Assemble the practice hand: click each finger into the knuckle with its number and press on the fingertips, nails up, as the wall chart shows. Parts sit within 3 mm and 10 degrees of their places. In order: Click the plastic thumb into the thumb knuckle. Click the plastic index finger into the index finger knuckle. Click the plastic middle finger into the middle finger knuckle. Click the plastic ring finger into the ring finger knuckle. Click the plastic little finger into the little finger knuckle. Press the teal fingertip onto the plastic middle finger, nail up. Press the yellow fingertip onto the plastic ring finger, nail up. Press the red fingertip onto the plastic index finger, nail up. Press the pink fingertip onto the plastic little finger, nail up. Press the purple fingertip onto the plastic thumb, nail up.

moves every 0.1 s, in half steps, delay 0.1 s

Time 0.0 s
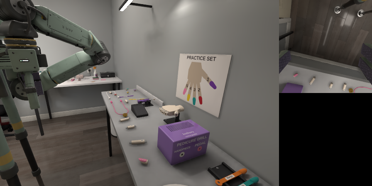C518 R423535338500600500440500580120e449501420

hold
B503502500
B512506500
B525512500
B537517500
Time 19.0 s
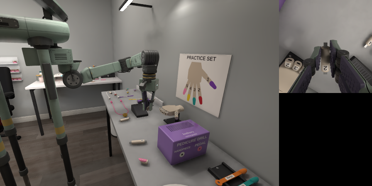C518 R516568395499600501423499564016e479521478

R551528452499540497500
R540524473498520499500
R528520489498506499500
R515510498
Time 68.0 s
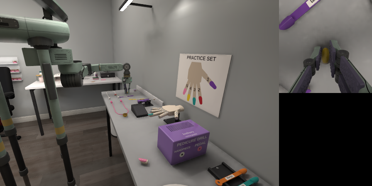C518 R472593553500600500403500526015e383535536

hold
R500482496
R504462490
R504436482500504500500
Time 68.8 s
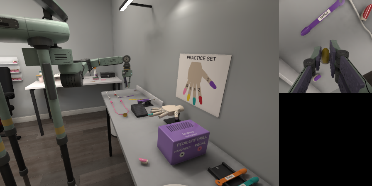C518 R474571542500600500406500534015e385524535

R523466387499524502500
R523488378500526500500
R523500378498526499500
R523506378497526501500
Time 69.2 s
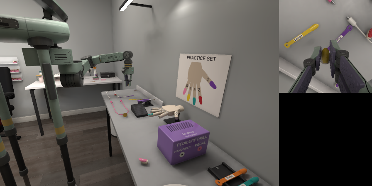C518 R479567517500600501414500551015e392520535

R524508376497526501500
R523506378498526499500
R523504378498526499500
R524504376497526501500
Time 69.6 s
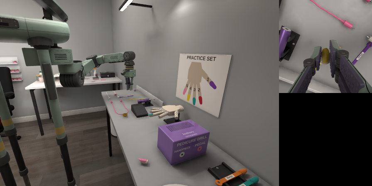C518 R484568487500600501427500569015e406518535

R525506375497526501500
R524506376500526500500
R523506375500526500500
R523504378498526499500
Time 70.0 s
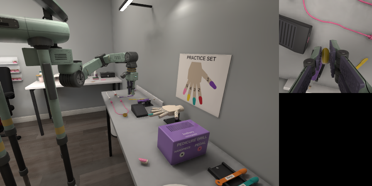C518 R488569464500600501440499580015e427515529

R523506375498526499500
R523506378498526499500
R524504376498528499500
R523504378498526499500
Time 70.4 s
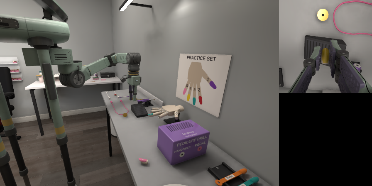C518 R493570438500600501457499590015e449513516

R523504378498524499500
R527504380498522499500
R531506388498518499500
R537508410498512499500
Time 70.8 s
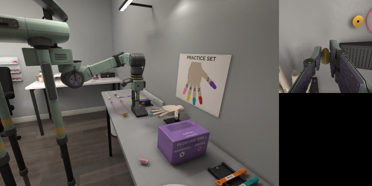C518 R499571409500600501473499596015e467513497

R541508434498506499500
R539508467498502499500
R533506492
R520504503
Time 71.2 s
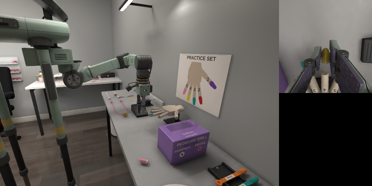C518 R506573403500600500475500597015e474514487

hold
hold
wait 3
R502500501
R505500503
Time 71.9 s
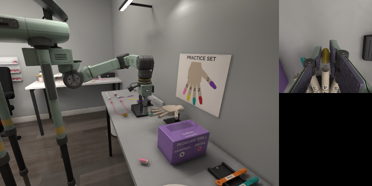C518 R507573403500600500475500597015e474515487

R507500504
R510500504
R510500504
R511500502
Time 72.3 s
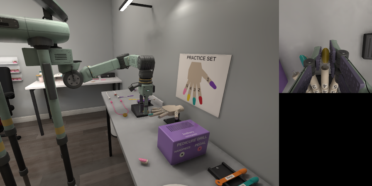C518 R509573404500600500475500597015e474515487

R511500502
R510498504
R510498504
R512500503
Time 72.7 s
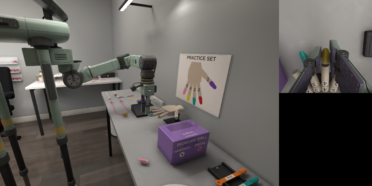C518 R510573404499600500475500597015e474515487

R514500504
R514500504
hold
hold
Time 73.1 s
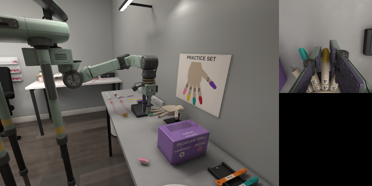C518 R512573405499600500475500597015e474516487

R503500502
R499500502501500498510
R497498501501500498505
hold
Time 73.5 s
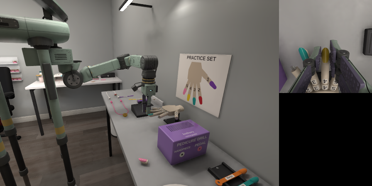C518 R511573405500600500475500597020e474515487

R500500500
R500498500
R494486499
R483470501
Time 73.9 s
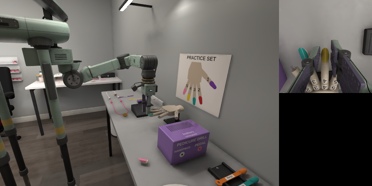C518 R511572405500600500475500597020e474514487

R469466523500498500500
R459472552499496502510
R449482583497492501500
R444492602497486501500
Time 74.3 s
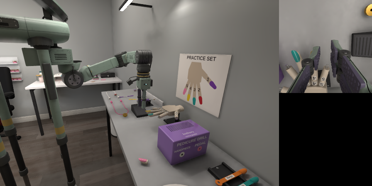C518 R501566418500600499471501596028e466512498

R441498612498482499500
R443500613498480499500
R441500614497478501500
R441500614497478501500
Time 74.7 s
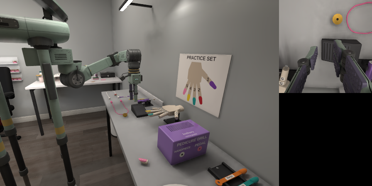C518 R491565439502600497459503591030e445513519

R440502616497478501500
R441502614497478501500
R440502616497478501500
R441502614500478500500
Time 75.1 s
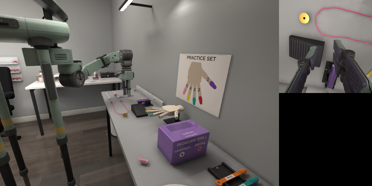C518 R478566463503600495444506583030e417520533

R443500613500478500500
R444500614498478499500e362528511
R442502617498478499500e361530501
R441502614498478499500e368502482
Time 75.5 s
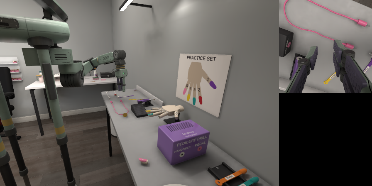C518 R466566488506600494432508573030e387527536

R444500614498478499500e373496474
R442500617498478499500
R444504614498478499500e407512468
R445510612501480498500e415492462
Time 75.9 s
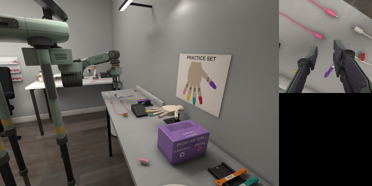C518 R454566512508599493421511560030e363528530

R447526608501482498500e428502465
R453544596500484500500
R467558573500488500500
R481560550501494498500
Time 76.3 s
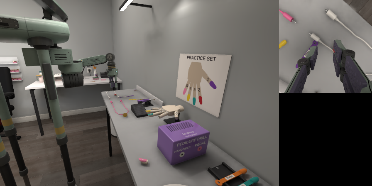C518 R443576534510599493414512550030e350532524

R492548528
R495534516502498501500
R499518506
hold
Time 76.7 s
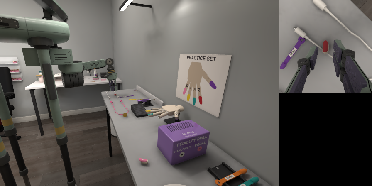C518 R442582537510599494414512549030e349537524

hold
hold
R502512501500504500496
R503526502500506500500
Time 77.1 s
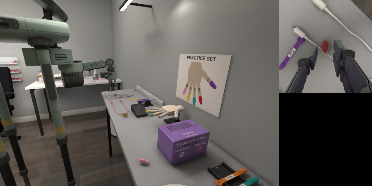C518 R443584537510599494415512551028e349537524

R504538500500506500500
R506542499500506500500
R504536498
R504524498
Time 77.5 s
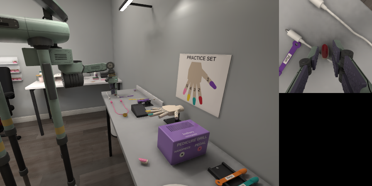C518 R444592537510599493416512554026e349542524

R501512498
hold
hold
R500500500500500500474
hold
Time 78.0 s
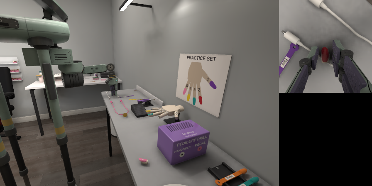C518 R444593536510599493416512553026e349542524

hold
hold
hold
hold
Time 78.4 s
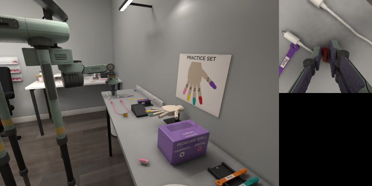C518 R444593536510599493416512553016e349542524

hold
hold
hold
hold
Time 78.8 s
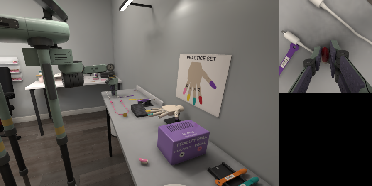C518 R444593536510599493416512553015e349542524

R497480501
R496458502
R494428501
R495406497500502500500
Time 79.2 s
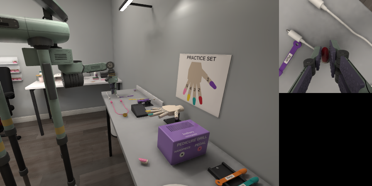C518 R443584537510599494416512553015e349538524

R507402474
R522418445500504500500
R540446416500504500500
R552472393497506501500
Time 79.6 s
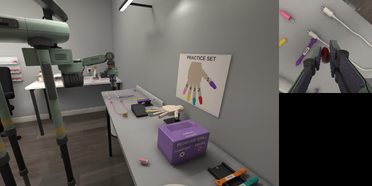C518 R447567526510599494418511556015e353528526

R556490382497506501500
R559496381498506499500
R561498378498506499500e583462525
R561500378498506499500
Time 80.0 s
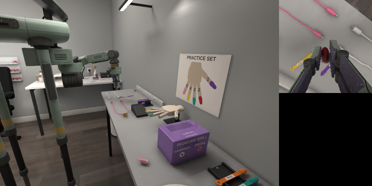C518 R461565498509599494420511560015e368520531

R558500379498506499500
R558500379498506499500
R559498381498506499500
R559500381498506499500
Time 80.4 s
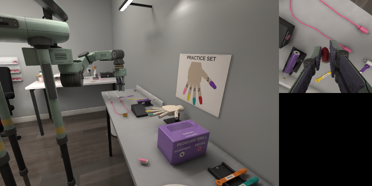C518 R473565472509599493423511563015e393511533

R560500380498506499500e643482485
R559498381498506499500e643494478
R559498381498506499500e650510466
R559498381498506499500e647512452
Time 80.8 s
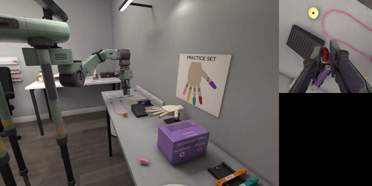C518 R485564447508599493426511566015e425508527

R560500380498506499500
R559498381498506499500e626504425
R560498380498506499500e624520417
R560500380499506497500e610514408
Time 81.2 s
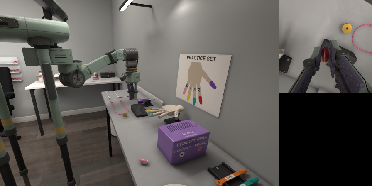C518 R496564424507599492429511569015e454510511

R558500383499506497500e589498405
R558498383498506499500
R561502382498506499500
R561510390
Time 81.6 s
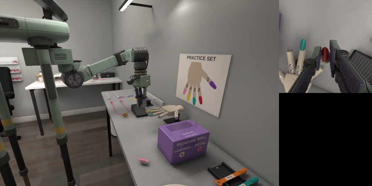C518 R508564399506599492432510572015e471510488

R553522410498502496500
R543534435498502496500
R529538468
R517534492
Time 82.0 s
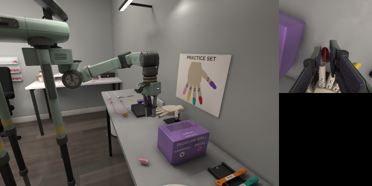C518 R517570385508599492433511573015e479513474

R508520502
R502506504500500500500
hold
hold
hold
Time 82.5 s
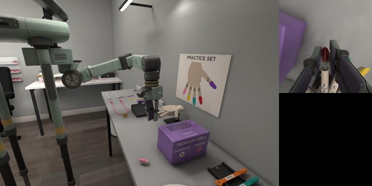C518 R518572385508599491433512573015e479514474

R502500501
R505500503
R507502504
R507502507
R509500508
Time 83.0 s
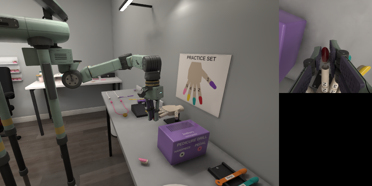C518 R519573386508599491433512573015e479515474

R509498508
R507500507
R507500507
R509500508
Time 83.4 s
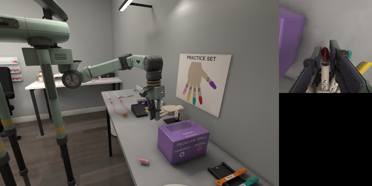C518 R520572387508599491433512573015e479515475

R511500509
R513500510
R513500510
hold
